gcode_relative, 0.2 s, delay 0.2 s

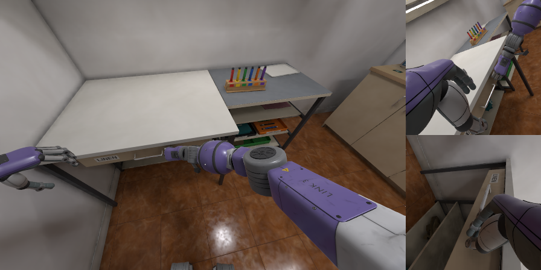R 568 157 720, 71 15 -68, -21 98 0, 3, tips 15 38 125, 21 56 126, 4 56 125, -12 54 119. L 324 401 973, 20 -14 -97, -80 55 -25, 59, tips 15 -10 124, 21 -84 125, 4 -84 125, -12 -84 122. Base. Head 0 49. Camera 154 -1 1332, 66 0 -75, 0 -100 0

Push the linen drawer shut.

T1 M100 (ring) -0.9 0.8 0.3
M100 (base) 0.3 0.0 0.0
